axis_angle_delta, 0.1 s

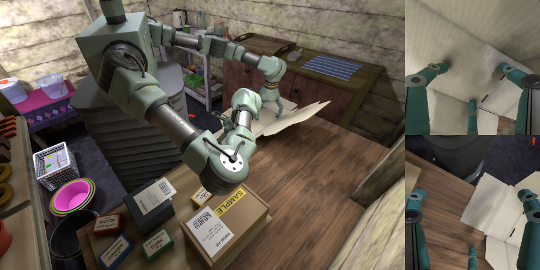R 362 -167 859, -14 27 -95, 88 48 1, 142, tips 0 -93 140, 80 46 140, -80 46 141. L 595 2 837, 0 0 -100, 3 100 0, 102, tips 0 61 147, 50 -29 146, -50 -29 146. Base. Camera 203 -729 1435, 6 73 -68, 99 -15 -6

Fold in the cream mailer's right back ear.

right position: 2.0 2.7 0.8; gripper: 14.2; thumb: 0.0 0.1 0.0; index: 0.0 0.0 0.0; middle: 0.0 0.0 0.0
left position: -0.1 0.0 -0.5; rotation: 0.78 0.61 -0.14 0.2; gripper: 10.9; thumb: 0.0 0.1 0.0; index: 0.4 -0.3 0.0; middle: -0.5 -0.3 0.0
base: 0.0 0.0 0.0
